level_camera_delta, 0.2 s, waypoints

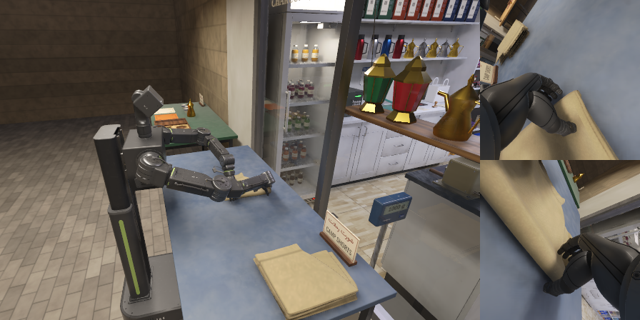R 151 813 1283, 29 93 24, -30 -15 94, 57, tips 12 5 104, 18 74 105, 3 75 105, -11 75 102, -23 77 91. L -54 811 1226, 1 99 15, -28 -14 95, 57, tips 12 -5 105, 18 -74 105, 3 -74 105, -11 -75 102, -23 -73 92. Base. Camera 835, 0 43 90, 100 0 0

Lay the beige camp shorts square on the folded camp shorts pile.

R500507500500500500501t500500500i500500500m500500500r500500500l500499500 L500507500t500500500i500500500m500500500r500500500l499497499 B500500500
